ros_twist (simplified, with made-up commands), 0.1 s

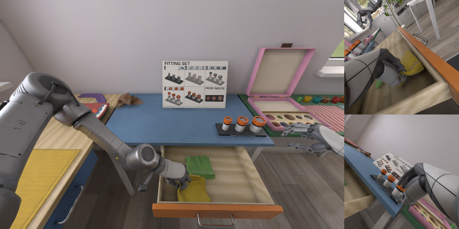R 479 -471 863, 56 32 -77, 66 39 64, 28, tips 15 29 134, 26 73 135, 6 73 136, -11 44 71. L 377 -31 685, 0 -13 -99, 0 99 -13, 0, tips 18 -46 133, 25 -61 135, 7 -61 134, -11 -46 61. Base. Head 0 38. Camera 140 -2 1257, 79 0 -62, 0 -100 0

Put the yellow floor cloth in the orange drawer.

right_twist: {linear: {x: 0.000, y: 0.000, z: 0.000}, angular: {x: 0.00, y: 0.00, z: 0.00}}
right_gripper: {position: 0.028}
right_thumb: {thumb_x: 0.000, thumb_y: 0.000, thumb_z: 0.000}
right_index: {index_x: 0.000, index_y: 0.000, index_z: 0.000}
right_middle: {middle_x: 0.000, middle_y: 0.000, middle_z: 0.000}
right_ring: {ring_x: 0.000, ring_y: 0.000, ring_z: 0.000}
left_twist: {linear: {x: 0.004, y: -0.001, z: 0.000}, angular: {x: 0.18, y: 0.00, z: 0.00}}
left_gripper: {position: 0.012}
left_thumb: {thumb_x: -0.005, thumb_y: 0.057, thumb_z: 0.011}
left_index: {index_x: 0.004, index_y: -0.036, index_z: 0.005}
left_middle: {middle_x: 0.000, middle_y: -0.036, middle_z: 0.007}
left_ring: {ring_x: 0.000, ring_y: 0.009, ring_z: 0.025}
cmd_vel: {linear: {x: 0.000, y: 0.000}, angular: {z: 0.00}}
head: {pan: 0.00, tilt: 0.00}
